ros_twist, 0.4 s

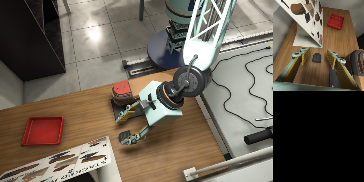R 805 -641 871, 1 -60 -80, -100 -1 -1, 74. Camera 1012 -660 1555, -46 14 -88, 28 96 1

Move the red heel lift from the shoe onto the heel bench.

twist: {linear: {x: -0.033, y: 0.008, z: 0.220}, angular: {x: 0.00, y: 0.00, z: 0.00}}
gripper: {position: 0.074}
